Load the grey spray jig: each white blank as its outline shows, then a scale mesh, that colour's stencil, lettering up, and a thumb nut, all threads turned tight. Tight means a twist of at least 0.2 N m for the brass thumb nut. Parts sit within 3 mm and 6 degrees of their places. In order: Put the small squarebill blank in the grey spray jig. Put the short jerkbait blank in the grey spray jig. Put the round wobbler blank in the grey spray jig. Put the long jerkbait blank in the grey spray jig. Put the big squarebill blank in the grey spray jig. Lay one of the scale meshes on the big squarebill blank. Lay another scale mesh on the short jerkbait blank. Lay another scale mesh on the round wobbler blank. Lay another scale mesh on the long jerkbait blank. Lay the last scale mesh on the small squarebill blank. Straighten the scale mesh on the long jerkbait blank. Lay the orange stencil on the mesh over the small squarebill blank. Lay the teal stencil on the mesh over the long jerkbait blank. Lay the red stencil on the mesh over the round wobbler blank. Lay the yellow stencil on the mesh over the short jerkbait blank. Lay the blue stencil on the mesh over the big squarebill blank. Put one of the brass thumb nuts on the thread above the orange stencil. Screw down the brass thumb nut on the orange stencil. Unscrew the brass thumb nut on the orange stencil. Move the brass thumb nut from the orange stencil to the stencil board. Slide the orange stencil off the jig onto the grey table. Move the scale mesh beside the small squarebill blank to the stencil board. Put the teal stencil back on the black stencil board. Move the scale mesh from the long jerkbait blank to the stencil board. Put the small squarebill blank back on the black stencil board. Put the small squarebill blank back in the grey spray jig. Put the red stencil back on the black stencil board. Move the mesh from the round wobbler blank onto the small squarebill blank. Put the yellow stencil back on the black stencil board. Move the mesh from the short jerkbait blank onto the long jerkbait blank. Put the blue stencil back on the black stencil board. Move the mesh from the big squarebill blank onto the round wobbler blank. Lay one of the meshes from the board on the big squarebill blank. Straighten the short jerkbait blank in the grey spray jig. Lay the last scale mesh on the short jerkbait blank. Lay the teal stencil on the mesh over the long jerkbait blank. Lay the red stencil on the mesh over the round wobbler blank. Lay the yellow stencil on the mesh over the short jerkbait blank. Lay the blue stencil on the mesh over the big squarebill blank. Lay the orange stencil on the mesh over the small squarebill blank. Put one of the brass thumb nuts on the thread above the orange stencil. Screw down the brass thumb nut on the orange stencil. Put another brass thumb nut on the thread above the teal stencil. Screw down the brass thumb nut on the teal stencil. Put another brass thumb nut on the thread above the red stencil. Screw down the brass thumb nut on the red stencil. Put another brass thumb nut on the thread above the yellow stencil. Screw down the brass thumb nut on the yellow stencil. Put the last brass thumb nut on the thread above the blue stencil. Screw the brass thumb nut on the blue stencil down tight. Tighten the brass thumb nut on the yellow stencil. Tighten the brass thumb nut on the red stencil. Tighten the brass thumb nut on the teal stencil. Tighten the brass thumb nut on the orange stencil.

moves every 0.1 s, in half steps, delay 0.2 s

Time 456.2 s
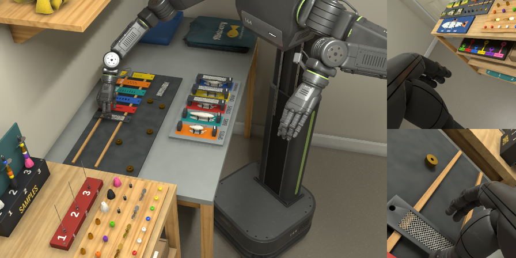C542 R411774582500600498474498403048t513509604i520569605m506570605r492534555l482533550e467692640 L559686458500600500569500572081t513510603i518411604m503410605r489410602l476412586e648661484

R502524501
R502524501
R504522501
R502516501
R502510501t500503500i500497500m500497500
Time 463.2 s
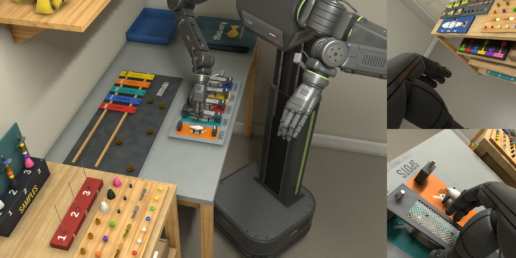C542 R503773577503600497474498403047t513509605i520569605m505569605r491535553l481534547e484698666 L559686458500600500569500572081t513510603i518411604m503410605r489410602l476412586e648661484

R478452516500516500500r500500502l501500501
R458456531500530500500l500500501
R434464546502544501500l500500501
R421478556502556501500r500499501l500500501e501454536
R419488562502562501500e502458531
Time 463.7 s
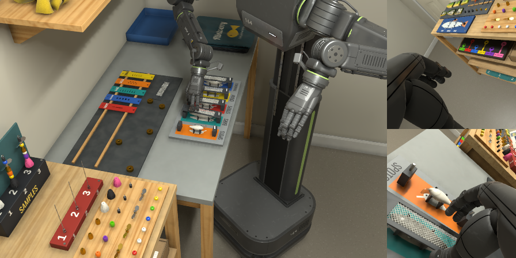C542 R496765581502600497460498408047t512509605i520569605m505569605r491535555l482534548e483691671 L559686458500600500569500572081t513510603i518411604m503410605r489410602l476412586e648661484

R423494565500566503500
R427498566500568503500l501500501
R432498569502570501500
R438500571502570501500
R443500575502570501500l500499501
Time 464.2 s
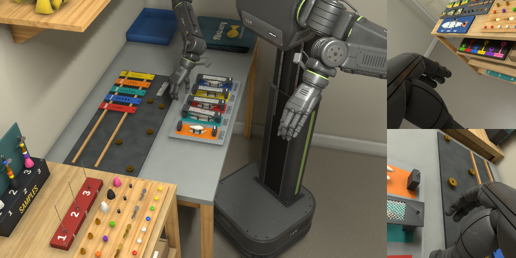C542 R479763595500600498422499437047t512509605i520569605m505569605r491534556l482533550e484684676 L559686458500600500569500572081t513510603i518411604m503410605r489410602l476412586e648661484

R448502578502570501500
R452504582502570501500
R457508585502568501500
R459514589503568500500
R461522593503566500500
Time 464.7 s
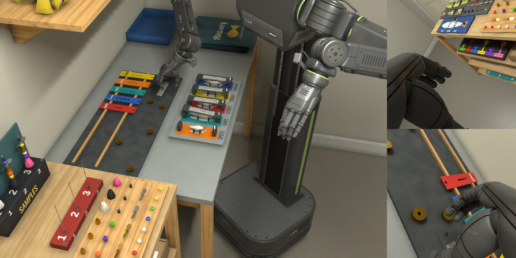C542 R467764611499600499401499484047t512509605i520569605m505569605r491534556l482533551e485679680 L559686458500600500569500572081t513510603i518411604m503410605r489410602l476412586e648661484

R467536590501560498500
R471554580500554500500
R480560557500540500500
R491556533502524501500e502534487
R498540513
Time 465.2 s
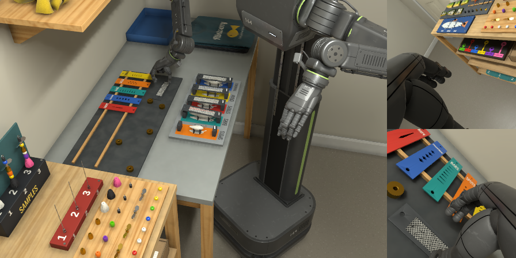C542 R460772628500600499404500526047t512509605i520569605m505569605r491534556l482533551e486680680 L559686458500600500569500572081t513510603i518411604m503410605r489410602l476412586e648661484

R500520503502504501500
hold
R502500501
hold
hold
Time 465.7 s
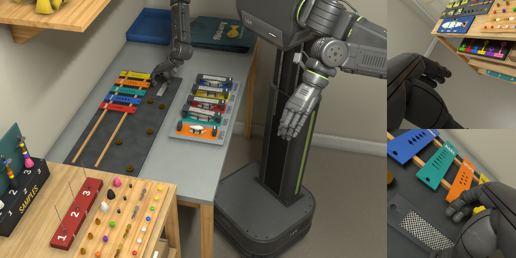C542 R459777630499600500405499531047t512509605i520569605m505569605r491534556l482533551e486683679 L559686458500600500569500572081t513510603i518411604m503410605r489410602l476412586e648661484

Ri500501500
Rt500498500i499504500m500495498
Rt500491501i497511501m499482490
Rt500485500i495516500m499471474
Rt500483498i494515498m500474464
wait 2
Ri499503499m500498494
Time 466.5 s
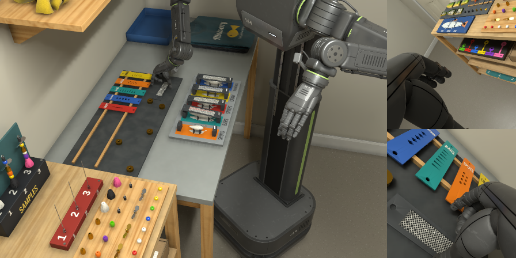C542 R459777630499600500405499531056t512493604i514586605m505538574r491534556l482533551e486683679 L559686458500600500569500572081t513510603i518411604m503410605r489410602l476412586e648661484

Rm500500495
hold
hold
Rt500507501i500497501
R502500501497500500500t501511498i500492501
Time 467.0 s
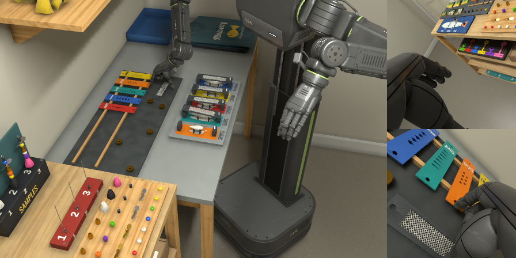C542 R459777630499600500405499531061t512490603i513589604m505537562r491534556l482533551e486683679 L559686458500600500569500572081t513510603i518411604m503410605r489410602l476412586e648661484

Rt501514493i500489497
Rt500514487i500488491
Rt500508490i500489487
Rt500502500i500497499r500500499l500500499
Rt500500499i500501499
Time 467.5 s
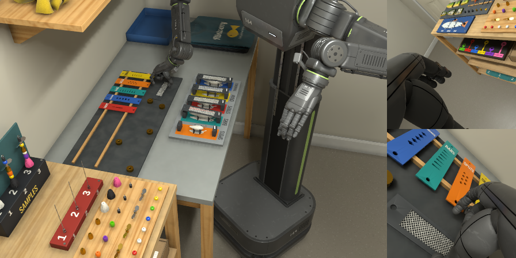C542 R459777630499600499405500531034t512508593i513572597m505537562r491534556l482533551e486683679 L559686458500600500569500572081t513510603i518411604m503410605r489410602l476412586e648661484

Rt500501498i500500499
Rt500503497i500495496
Rt500505499i500493497m500500497r500500498l501501498
R505502504501500498500t500500499i500499497m500500501r500500501l501500500
R508508506502502497500t500500499i500501500m500500501r500500501
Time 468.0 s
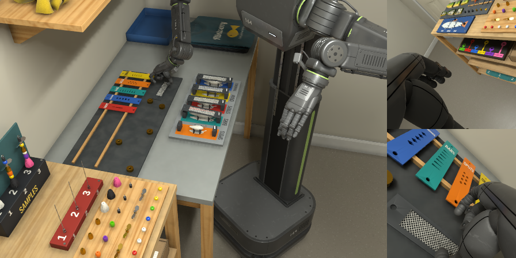C542 R460777630499600499405500531029t513511592i513568594m505537562r491533555l482533549e486683679 L559686458500600500569500572081t513510603i518411604m503410605r489410602l476412586e648661484

R508512506t500498499i500502498
R505516504t500500501i500499500
R503522502t500499499i500500498
R503526500
R502526501t500499499
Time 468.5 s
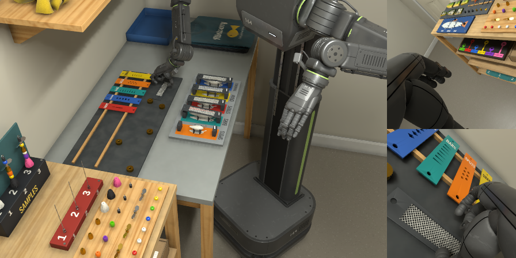C542 R460780631501600500405501532030t513510592i513568592m505537562r491533555l482533550e487685678 L559686458500600500569500572081t513510603i518411604m503410605r489410602l476412586e648661484

R502522501
R502516501
R502510501
hold
hold
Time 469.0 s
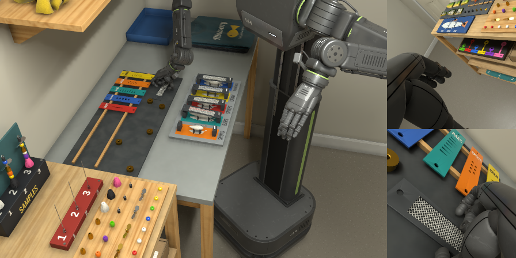C542 R461785631501600500405501532031t513510591i513569591m505537562r491533555l482533550e488688677 L559686458500600500569500572081t513510603i518411604m503410605r489410602l476412586e648661484

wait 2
R502500501
hold
R502502501
Rt500502500i500497501
Rt501505500i501495501
hold
Rt501505500i501495500
Ri500495500
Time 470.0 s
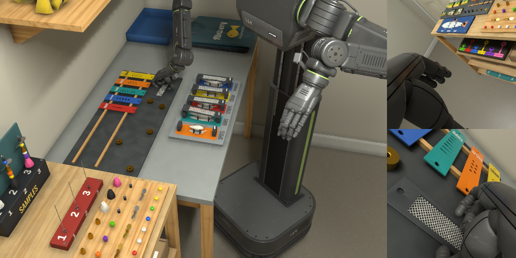C542 R461785631501600500405501532026t513513591i513566592m505537562r491533555l482533550e488688677 L559686458500600500569500572081t513510603i518411604m503410605r489410602l476412586e648661484

Ri500495500
Rt500502500i501495500
Rt499498500i500499500
Rt499501499i500497499m500500499r500501499
Rt500502499i501496499m500500497r500500497l500500498
R502502501t501504499i501495499
